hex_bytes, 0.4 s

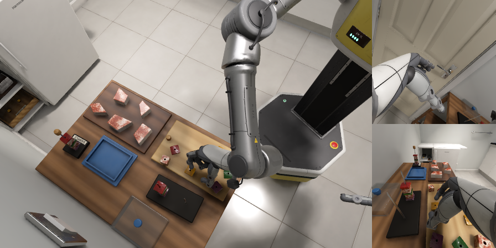R -4 767 176, -41 85 -33, -63 0 77, 22, tips 15 24 122, 17 78 123, 7 47 80, -11 44 71. L 338 594 20, -93 37 -7, -8 -2 100, 104, tips 9 10 133, 25 -112 135, 7 -113 135, -11 -113 131. Camera 834, -4 91 41, 100 5 0

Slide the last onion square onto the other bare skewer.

777762806800800800C8A800800800800800800800800800800800800800800800800800800000800800800800800800800800800800800800
